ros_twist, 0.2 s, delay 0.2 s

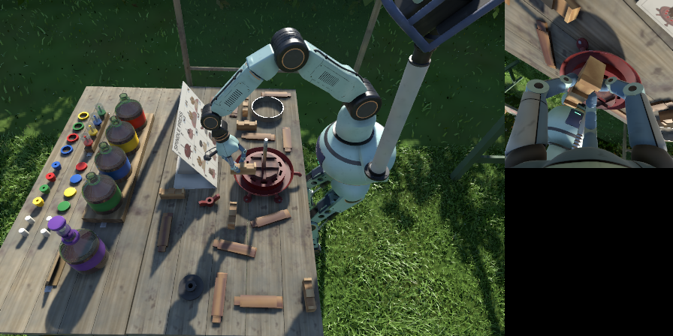R 440 137 165, -36 13 -92, 3 -99 -15, 25, tips 0 -27 147, 12 12 143, -13 12 143. Base. Camera 396 921 1165, -1 -61 -79, -100 -1 3

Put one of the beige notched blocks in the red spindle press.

twist: {linear: {x: 0.000, y: 0.000, z: 0.000}, angular: {x: 0.00, y: 0.00, z: 0.00}}
gripper: {position: 0.011}
thumb: {thumb_x: 0.000, thumb_y: 0.000, thumb_z: 0.000}
index: {index_x: 0.000, index_y: 0.000, index_z: 0.000}
middle: {middle_x: 0.000, middle_y: 0.000, middle_z: 0.000}
cmd_vel: {linear: {x: 0.000, y: -0.106}, angular: {z: 0.00}}
